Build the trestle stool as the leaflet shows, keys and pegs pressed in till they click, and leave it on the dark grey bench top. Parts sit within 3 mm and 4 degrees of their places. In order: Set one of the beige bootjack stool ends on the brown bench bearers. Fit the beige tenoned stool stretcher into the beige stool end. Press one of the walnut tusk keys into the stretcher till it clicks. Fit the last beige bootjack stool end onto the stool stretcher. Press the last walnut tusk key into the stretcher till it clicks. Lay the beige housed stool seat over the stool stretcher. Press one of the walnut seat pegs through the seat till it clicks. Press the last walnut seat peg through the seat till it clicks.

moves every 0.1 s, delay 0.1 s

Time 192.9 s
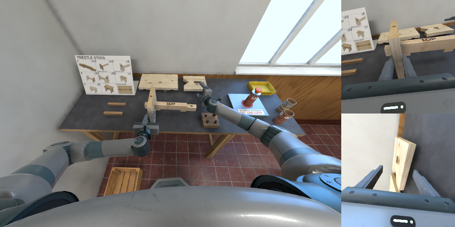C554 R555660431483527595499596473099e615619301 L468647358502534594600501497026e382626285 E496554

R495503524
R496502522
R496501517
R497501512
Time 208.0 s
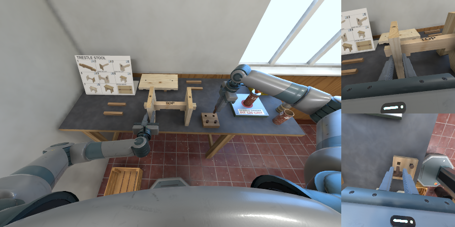C554 R574648367493600501497500400029e639579305 L467647358502532595600500498026e381626283 E496554

R445455508
R439456506
R440458504500499501500
R445462503
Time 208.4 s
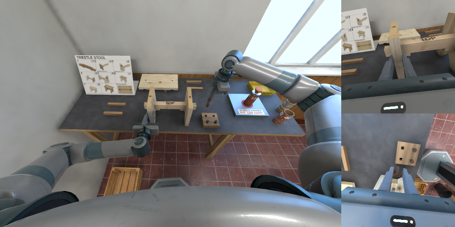C554 R558634370493600500497500400029e630575315 L467647358502532595600499498026e382626283 E496554

R452468503
R460476503500499500500
R470489503
R479502502
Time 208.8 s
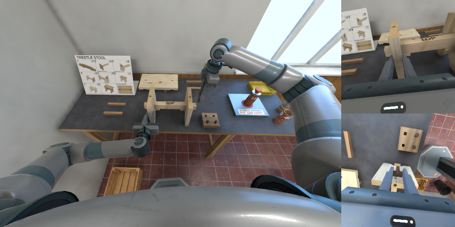C554 R543624371493600500498500400029e620572325 L467647358502532595600499498026e382626283 E496554

R486513500
R489518499500500501500
R493516499
R495511499
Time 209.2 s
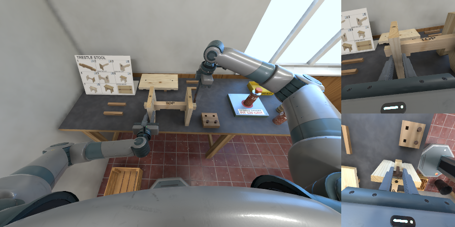C554 R538628372492600500498500400029e615574328 L467647358502532595600499498026e382626283 E496554

hold
R498503499
hold
hold
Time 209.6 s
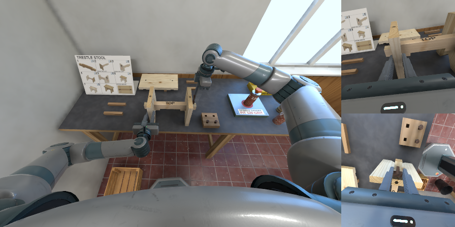C554 R537630372492600500498500400029e614576328 L467647358502532595600499498026e382626283 E496554

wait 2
R497499498
R494499498500500499500
R492500498
R493502499
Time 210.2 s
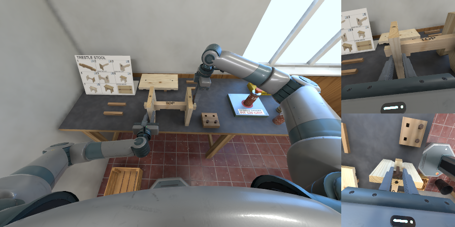C554 R536631371492600500498500400029e614576328 L467647358502532595600499498026e382626283 E496554

R496503499e496498503
R499505499e499499501
R500506499e499502500
R500509498e499505499
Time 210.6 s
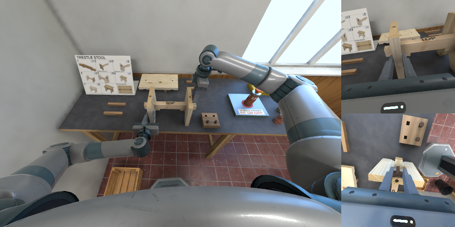C554 R535632371493600500498500400029e612576329 L467647358502532595600499498026e382626283 E496554

R500512498
R500516498
R500518499
R500519499
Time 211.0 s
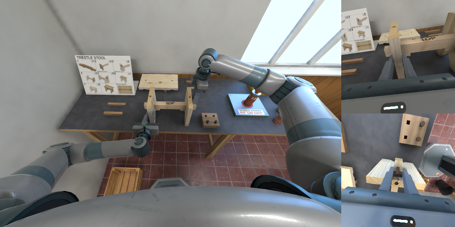C554 R535636371493600500498500400029e612578329 L467647358502532595600499498026e382626283 E496554

R500518499
R501519499
R501518499
R501519499
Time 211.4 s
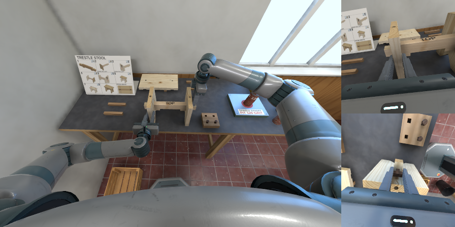C554 R534641372492600500498500400029e612580328 L467647358502532595600499498026e382626284 E496554

R501517499
R501514499
hold
R501510498
